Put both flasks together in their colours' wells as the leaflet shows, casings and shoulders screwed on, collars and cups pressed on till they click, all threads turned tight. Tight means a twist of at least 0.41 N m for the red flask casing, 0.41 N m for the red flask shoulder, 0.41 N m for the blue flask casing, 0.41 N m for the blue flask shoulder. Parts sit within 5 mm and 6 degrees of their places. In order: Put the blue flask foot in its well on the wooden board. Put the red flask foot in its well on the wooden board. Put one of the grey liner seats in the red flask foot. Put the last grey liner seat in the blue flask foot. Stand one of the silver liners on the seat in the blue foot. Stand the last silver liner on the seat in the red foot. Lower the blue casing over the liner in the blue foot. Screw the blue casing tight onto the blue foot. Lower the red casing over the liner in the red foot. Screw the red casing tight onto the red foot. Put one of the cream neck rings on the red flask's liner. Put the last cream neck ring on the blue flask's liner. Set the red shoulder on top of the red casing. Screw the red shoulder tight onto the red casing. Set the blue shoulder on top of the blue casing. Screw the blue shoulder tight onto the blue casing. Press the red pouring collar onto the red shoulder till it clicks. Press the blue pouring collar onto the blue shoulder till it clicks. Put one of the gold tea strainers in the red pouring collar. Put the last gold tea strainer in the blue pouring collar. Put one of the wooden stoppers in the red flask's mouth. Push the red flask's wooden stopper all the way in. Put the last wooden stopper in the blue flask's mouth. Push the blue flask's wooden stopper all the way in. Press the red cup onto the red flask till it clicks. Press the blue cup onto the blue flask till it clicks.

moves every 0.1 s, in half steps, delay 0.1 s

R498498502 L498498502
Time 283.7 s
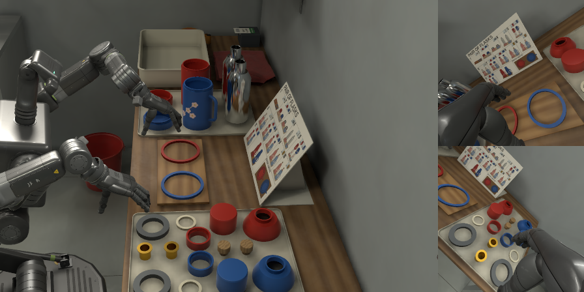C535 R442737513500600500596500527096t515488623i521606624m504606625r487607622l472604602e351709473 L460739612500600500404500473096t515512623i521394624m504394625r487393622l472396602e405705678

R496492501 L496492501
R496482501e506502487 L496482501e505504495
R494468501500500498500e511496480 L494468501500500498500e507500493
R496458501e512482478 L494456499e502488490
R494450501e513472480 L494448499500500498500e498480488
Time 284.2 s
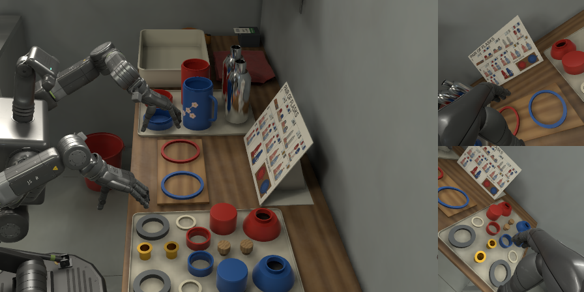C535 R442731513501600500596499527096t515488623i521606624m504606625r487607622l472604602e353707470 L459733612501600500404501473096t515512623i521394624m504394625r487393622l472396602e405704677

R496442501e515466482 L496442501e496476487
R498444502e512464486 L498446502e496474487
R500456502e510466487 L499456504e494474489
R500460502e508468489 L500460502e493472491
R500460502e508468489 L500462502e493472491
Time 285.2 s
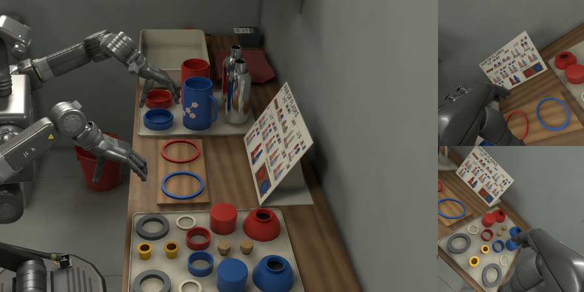C535 R441708513500600500596500527096t515488623i521606624m504606625r487607622l472604602e358689465 L459709612501600500404501473096t515512623i521394624m504394625r487393622l472396602e402690673

R502456502e507466493 L501460504e496472489
R502458502e509468493 L499462504e498474490
R501458504e509468493 L500460502e498474488
R499458504e509468495 L502458502500500502500e500476486
R500460502e509470495 L502462502e502482486
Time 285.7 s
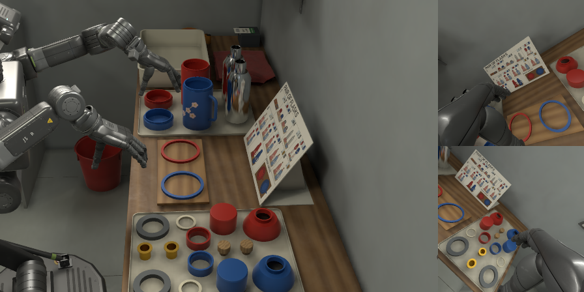C535 R442697513500600500596499527096t515488623i521606624m504606625r487607622l472604602e360680463 L459699612500600500404501473096t515512623i521394624m504394625r487393622l472396602e402683670

R502470502e507474493 L500472502e502488490
R502482502e507486495 L500486502e504500490
R499494504500500502500 Le503510494
hold
hold
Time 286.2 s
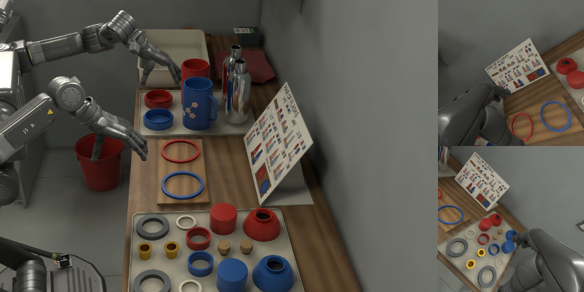C535 R442694513499600500596501527096t515488623i521606624m504606625r487607622l472604602e362677462 L460696612500600500404500473096t515512623i521394624m504394625r487393622l472396602e402683669

hold
hold
B503501498
B511504493
B525509486
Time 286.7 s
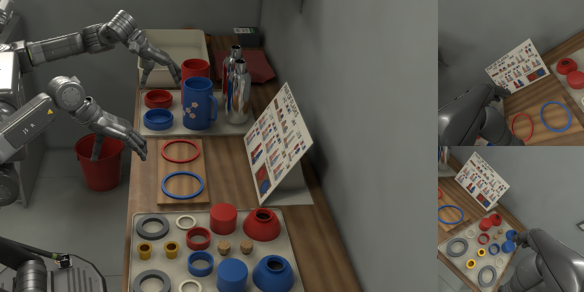C535 R442693512500600501596500526096t515488623i521606624m504606625r487607622l472604602e363676463 L460695612500600501404501474096t515512623i521394624m504394625r487393622l472396602e404683669

B538514478
B550518472
B556520468
B558521467
B557521467
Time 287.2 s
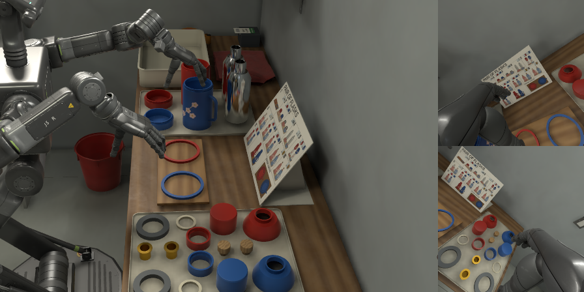C535 R457694518499600500599501517096t515488623i521606624m504606625r487607622l472604602e372676476 L485696616500600500401500483096t515512623i521394624m504394625r487393622l472396602e434683677

B551518470
B541514475
B530511482
B517506490
hold
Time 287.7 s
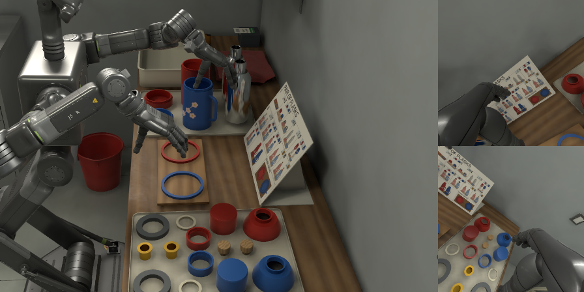C535 R468693520499600500600501508096t515488623i521606624m504606625r487607622l472604602e379677486 L504696615500600500400500491096t515512623i521394624m504394625r487393622l472396602e458682680

hold
R494498500
hold
hold
hold
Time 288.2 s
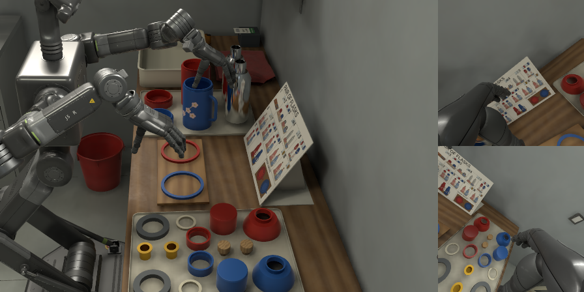C535 R466693519500600500600500508096t515488623i521606624m504606625r487607622l472604602e379676485 L502695614500600500400500491096t515512623i521394624m504394625r487393622l472396602e457682680

hold
hold
hold
hold
E501502
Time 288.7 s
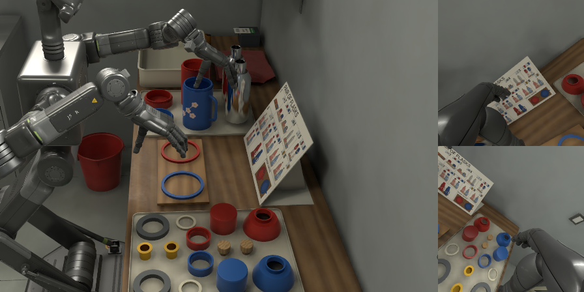C535 R467693520500600500600500508096t515488623i521606624m504606625r487607622l472604602e379676486 L503695614500600500400500491096t515512623i521394624m504394625r487393622l472396602e457683680

E507518
E517544
E525567
E526571
E519552
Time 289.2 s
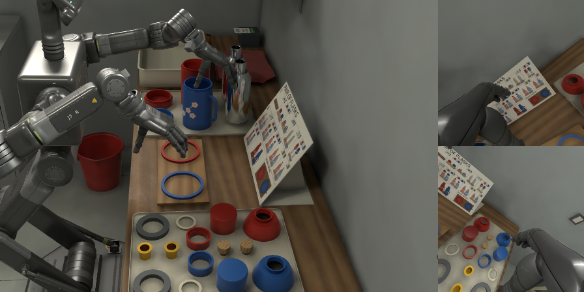C535 R467693520500600500600500508096t515488623i521606624m504606625r487607622l472604602e379676486 L503695615500600500400500491096t515512623i521394624m504394625r487393622l472396602e457683680

hold
hold
hold
hold
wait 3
L499500506
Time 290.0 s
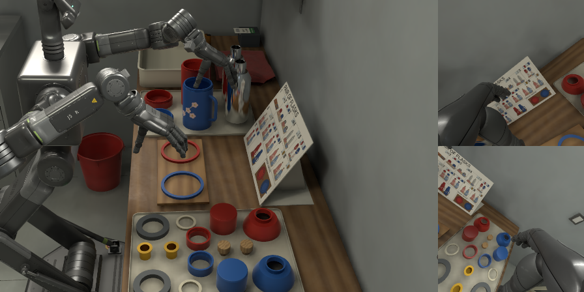C535 R467693520500600500600500508096t515488623i521606624m504606625r487607622l472604602e379676486 L503695614500600500400500491096t515512623i521394624m504394625r487393622l472396602e457683680

L501502514500502502500
L504504526502506504500
L505506541503508508500
L505510555503512510500e497508540
L504514569503514512500e491508557
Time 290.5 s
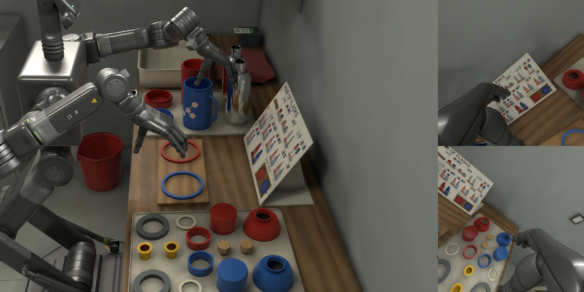C535 R467693520500600500600500508096t515488623i521606624m504606625r487607622l472604602e379676486 L504697620496600502400496496096t515512623i521394624m504394625r487393622l472396602e457684684

L503518583503518514500e491510563
L502520593503520516500e484514575
L497522600503524516500e477516582
L491522610501526514500e470518588
L484526619499528516500e464522591
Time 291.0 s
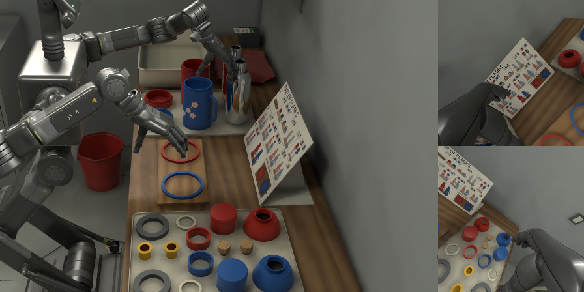C535 R467693520500600500600500508096t515488623i521606624m504606625r487607622l472604602e379676486 L504702643484598506402483514096t515512623i521394624m504394625r487393622l472396602e454687702

L477526625499530514500e454524594
L469526624497532512500e444522596
L459524625495534512500e436520593
L451526624493534509500e426522592
L445522622492534505500e416518587
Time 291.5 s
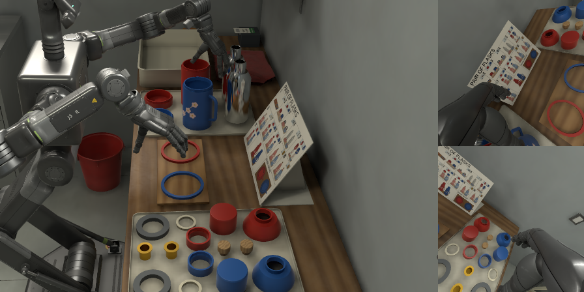C535 R467693520500600500600500508096t515488623i521606624m504606625r487607622l472604602e379677486 L495710678475596510414473544096t515512623i521394624m504394625r487393622l472396602e437694732

L440520617490532501500e407516582
L434516609490532499500e404512572
L429516602490530497500e396512565
L426510592488530495500e395508555
L427508582489528493500e396504545
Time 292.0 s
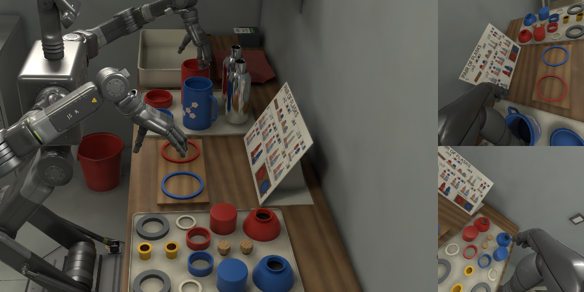C535 R467693520500600500600500508096t515488623i521606624m504606625r487607622l472604602e379677486 L479714704479597508428479566096t515512623i521394624m504394625r487393622l472396602e416697748

L430508572491524491500e401502536
L430502562491522489500
L435500555493520487500
L440498545493516487500
L447498536495514490500
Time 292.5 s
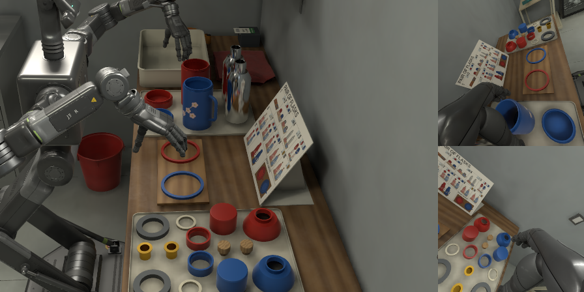C535 R467693520500600500600500508096t515488623i521606624m504606625r487607622l472604602e379677486 L460715721491600503443493582096t515512623i521394624m504394625r487393622l472396602e385697757

L453496530495512490500
L462496523497510492500
L472496518499506494500
L481496512499504494500
L489498507498504496500
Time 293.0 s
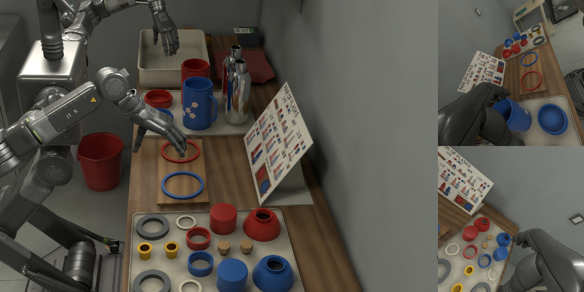C535 R467693520500600500600500508096t515488623i521606624m504606625r487607622l472604602e379677486 L451715727499600501449499586096t515512623i521394624m504394625r487393622l472396602e373696757

L496500504
hold
L502500500
hold
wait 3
L504498500
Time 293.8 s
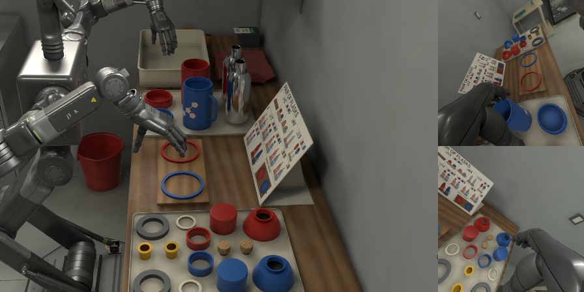C535 R467693520500600500600500508096t515488623i521606624m504606625r487607622l472604602e379677486 L449714727500600500450500587096t515512623i521394624m504394625r487393622l472396602e370695757

hold
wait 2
Lt500501500i500498500
Lt500507497i500492496m500495498r500498499
Lt498514492i500486492m500487492r500491495l500495497
Lt500520488i500480487m500484489r500485491l499491494
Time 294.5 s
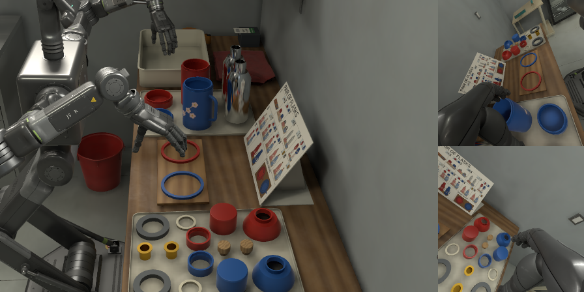C535 R467693520500600500600500508096t515488623i521606624m504606625r487607622l472604602e379677486 L450714727500600500450500587096t515518620i521390622m504389623r487390620l472395602e371695757

Lt500517487i500481485m500485488r500484489l498484486
Lt501511490i500489490r500485488l498484484
Li500494493m500492493
Lm500495496r500494495
Ll499497496
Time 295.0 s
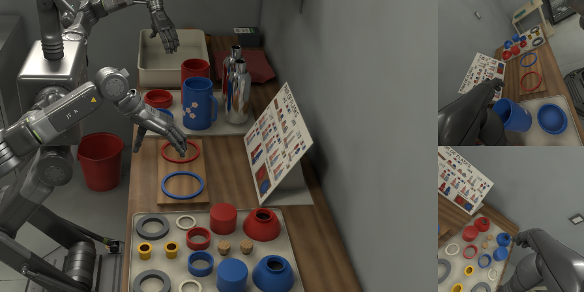C535 R467693520500600500600500508096t515488623i521606624m504606625r487607622l472604602e379677486 L450714727500600500450500587096t515536607i521371607m504371609r487370605l470378587e371695757

R502500502500494500500 L502512496i500500501m500499500r500500499l499497496
R503500506500484500500 L501536492500498500500i500500501
R503522512500470500500 L499562486
R502558518500456500500 L498584482500496500500
R500588522500448500500 L496596478500496500500
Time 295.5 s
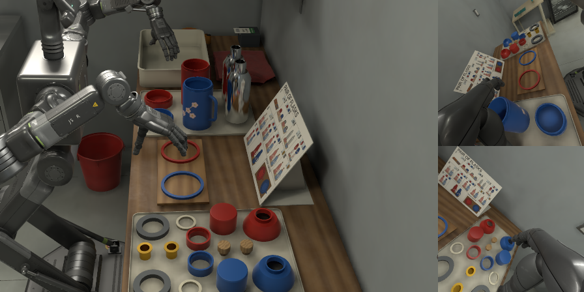C535 R467698523500600500596500528096t515488623i521606624m504606625r487607622l472604602e380681484 L449726725500600500449500586096t515536606i521370608m504370609r487370604l470378587e366694757

R500600522500444500500 L494602477500496500500
R500602522500442500500 L494604477500496500500
R502600522500444500500 L496602478500494500500
R504602524500444500500 L496604476
R502602522500444500500 L496602478500496500500
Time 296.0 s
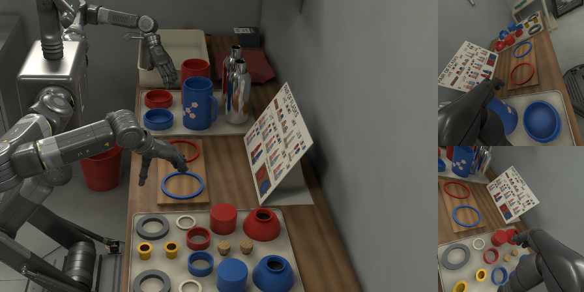C535 R466725529500600500570500571096t515488623i521606624m504606625r487607622l472604602e380686484 L447753719500600500445500584096t515536606i521370608m504370609r487370604l470378587e363693756

R502600522500444500500 L496598478500496500500
R500594520500446500500 L496594480500496500500
R501578516500458500500 L495580484500496498500
R501558510498474498500 L497562490
R501536506500486498500 L499538494
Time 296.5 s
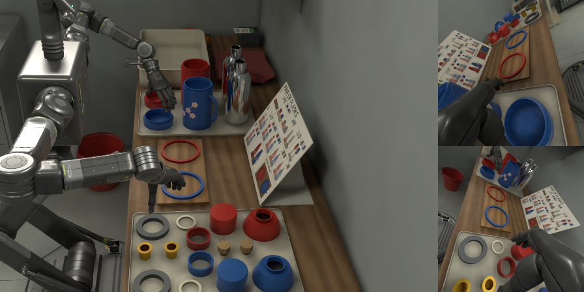C535 R466747533500600500536500593096t515488623i521606624m504606625r487607622l472604602e389692483 L446776714500600500443500582096t515536606i521370608m504370609r487370604l470378587e368696757

R500516502500496500500 L500516498500500500500
hold
hold
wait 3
R504498500
hold
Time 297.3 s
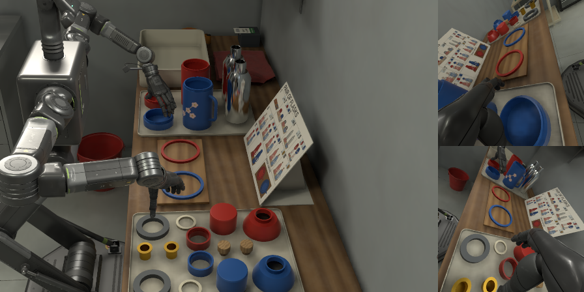C535 R466749533500600500535500594096t515488623i521606624m504606625r487607622l472604602e390692483 L446778714500600500443500582096t515536606i521370608m504370609r487370604l470378587e369696757

R504498500
hold
hold
L502518500t500497503i500505504m500503503r500502503l501502502
L502536500t500495505i500506505m500505505r500504504
L502546498i500505504m500505504r500504504
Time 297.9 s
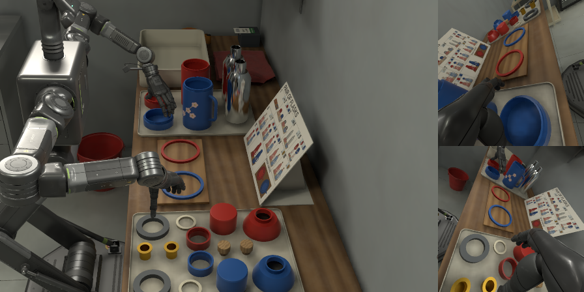C535 R467749533500600500535500594096t515488623i521606624m504606625r487607622l472604602e390692483 L446780714500600500443500582096t515535608i521373610m504371610r487371606l471380589e370697757

L504544498t500498501m500501500r500503503
L502540500t500494503i500505502m500502500
L502534500t500499501i500501500m500501500r500501501
L500520500t500497502i500503501m500503501
L500508498t500492504i500505502m500504502
